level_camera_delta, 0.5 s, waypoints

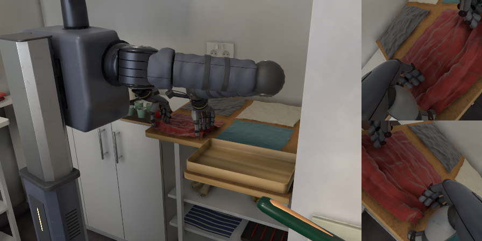R 55 529 1208, 0 100 0, 26 0 97, 58, tips 15 11 124, 21 83 125, 4 83 126, -13 84 122, -28 85 109. L -101 530 1312, -1 100 0, -73 -1 -68, 58, tips 15 -10 124, 21 -83 125, 4 -83 125, -13 -83 122, -28 -85 109. Base. Camera 1421, -1 37 93, 100 3 0

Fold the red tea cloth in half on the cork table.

R500496499500500500501t500500500i500500500m500500500r500500500l500500500 L501496499500500500501t500500500i500500500m500500500r500500500l500500500 B500500500
